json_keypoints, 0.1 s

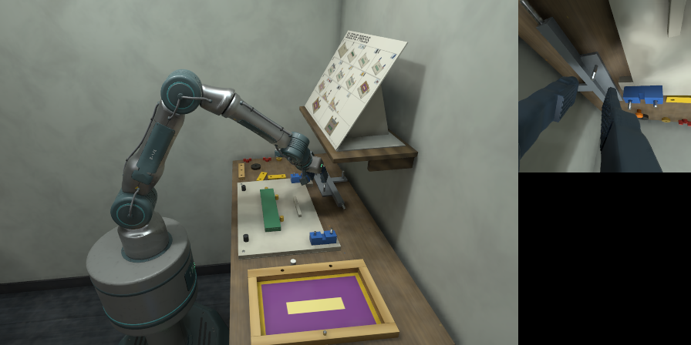R 657 157 906, 39 53 -75, -82 58 -1, 34. Base. Camera 404 -854 1491, 4 88 -48, 100 -7 -6
{"arm": {"points": [610.9, 93.4, 996.4, 679.5, 141.3, 906.2, 635.1, 172.7, 905.5]}, "base": [0.0, 0.0, 0.000]}

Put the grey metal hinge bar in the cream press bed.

{"arm": {"points": [642.9, 135.1, 965.2, 701.2, 200.9, 879.1, 651.2, 222.4, 878.9]}, "base": [0.1, 0.0, 0.000]}
